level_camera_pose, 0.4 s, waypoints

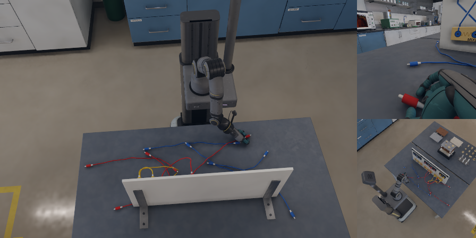R 319 1573 880, 69 69 23, 32 0 -95, 14, tips 14 21 91, 14 58 91, 5 36 63. Base. Camera 1574, -3 84 54, 100 3 0
R580893470569569523532500405014t500500500i500500500m500500500 B500500500

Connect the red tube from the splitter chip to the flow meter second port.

R580894470569569523532500405007t500505500i500495500
